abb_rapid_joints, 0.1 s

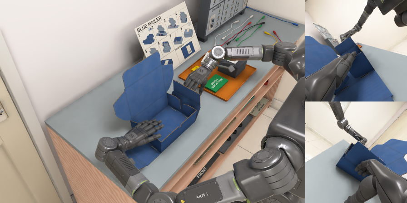R joints 71 54 -74 93 127 -53 -66, 478 -140 63, 3 35 -94, 9 93 35, 82, tips 15 -8 124, 21 92 125, 4 87 126, -12 88 122, -28 97 106. L joints 50 38 -38 65 117 -90 -83, 486 194 13, -13 -47 -87, 8 87 -48, 30, tips 55 -104 74, 27 -143 97, 4 -154 102, -18 -145 97, -40 -122 86. Torso joints 251. Base. Camera 28 738 952, 45 -56 -69, -78 -63 0
T_ROB_R: MoveAbsJ [70.9,53.5,-74.4,92.8,126.6,-52.8,-65.9], vmax, fine, tool0;
T_ROB_R: g_MoveTo 81.9;
T_ROB_R: Set_thumb [15.3,-7.8,124.3];
T_ROB_R: Set_index [20.8,91.5,125.5];
T_ROB_R: Set_middle [4.1,86.6,125.6];
T_ROB_R: Set_ring [-12.5,88.2,121.5];
T_ROB_R: Set_little [-28.0,97.4,106.0];
T_ROB_L: MoveAbsJ [50.3,38.0,-38.4,64.7,117.5,-89.7,-83.2], vmax, fine, tool0;
T_ROB_L: g_MoveTo 29.6;
T_ROB_L: Set_thumb [55.3,-104.0,74.5];
T_ROB_L: Set_index [27.2,-143.5,97.2];
T_ROB_L: Set_middle [4.3,-153.8,101.5];
T_ROB_L: Set_ring [-18.0,-144.8,97.4];
T_ROB_L: Set_little [-39.6,-121.5,86.1];
Set_torso [250.6];
Set_base [0.0,0.0,0.0];

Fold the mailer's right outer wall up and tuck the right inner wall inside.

T_ROB_R: MoveAbsJ [68.1,52.7,-72.2,91.7,129.9,-51.9,-69.2], vmax, fine, tool0;
T_ROB_R: g_MoveTo 65.1;
T_ROB_R: Set_thumb [15.3,3.2,124.3];
T_ROB_R: Set_index [20.9,80.5,125.5];
T_ROB_R: Set_middle [4.1,81.6,125.6];
T_ROB_R: Set_ring [-12.5,83.2,121.5];
T_ROB_R: Set_little [-28.0,86.4,109.0];
T_ROB_L: MoveAbsJ [50.2,37.5,-39.1,63.4,116.9,-89.7,-82.4], vmax, fine, tool0;
T_ROB_L: g_MoveTo 30.0;
T_ROB_L: Set_thumb [54.3,-103.2,76.3];
T_ROB_L: Set_index [27.2,-143.4,97.2];
T_ROB_L: Set_ring [-18.1,-144.9,97.2];
T_ROB_L: Set_little [-41.5,-117.9,89.7];
Set_base [0.0,-0.1,0.0];
